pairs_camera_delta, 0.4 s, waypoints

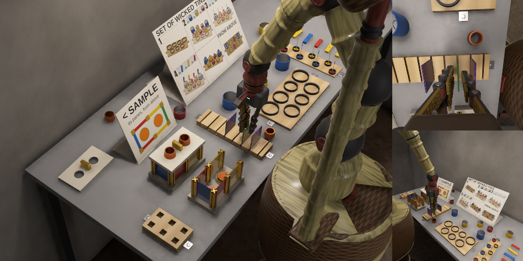R 172 -14 1804, -2 68 73, 80 45 -39, 16. Base. Camera 1398, 2 -68 -74

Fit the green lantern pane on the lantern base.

position x=+0 y=+2 z=+1 rotation rx=+0.1 ry=-0.1 rz=+0.0 grip=-16 | base forward=+0 left=+0 turn_left=+0.0
